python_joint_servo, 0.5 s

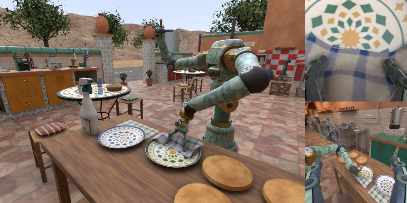R joints 75 33 -13 95 -55 82 -113, 367 -92 1307, -8 99 -7, 100 8 2, 83, tips 0 -50 96, 0 49 97. L joints 69 69 -104 112 -153 68 22, 370 333 815, 41 39 -82, 70 -72 1, 73, tips 0 42 96, 0 -42 97. Torso joints 385. Camera 509 889 1167, -8 -96 -28, -100 8 0
right.servo_j([1.311, 0.572, -0.229, 1.663, -0.957, 1.424, -1.980])
right.gripper.move(0.083)
right.move_thumb(0.000, -0.050, 0.096)
right.move_index(0.000, 0.049, 0.097)
left.servo_j([1.205, 1.208, -1.811, 1.953, -2.664, 1.186, 0.388])
left.gripper.move(0.073)
left.move_thumb(0.000, 0.042, 0.096)
left.move_index(0.000, -0.042, 0.097)
torso.move(0.385)

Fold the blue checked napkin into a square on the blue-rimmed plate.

right.servo_j([1.312, 0.571, -0.230, 1.660, -0.957, 1.425, -1.980])
left.servo_j([1.201, 1.204, -1.812, 1.925, -2.662, 1.164, 0.378])
left.gripper.move(0.083)
left.move_thumb(0.000, 0.043, 0.096)
left.move_index(0.000, -0.045, 0.096)
